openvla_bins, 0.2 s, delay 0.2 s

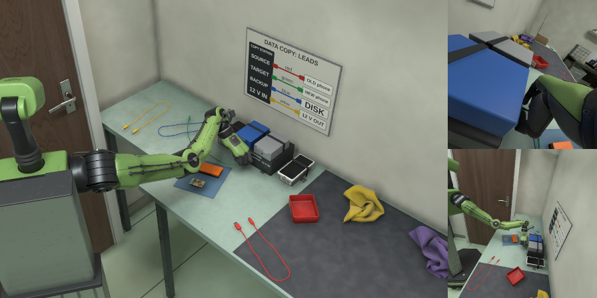R 74 53 1924, 12 71 69, 68 45 -58, 7, tips 17 31 107, 18 63 108, 6 43 74, -10 40 66. Base. Camera 1305, 1 -76 -65

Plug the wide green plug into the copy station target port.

109 121 134 141 127 106 15 129 127 128 128 128 128 128 128 128 128 128 128 128 128 128
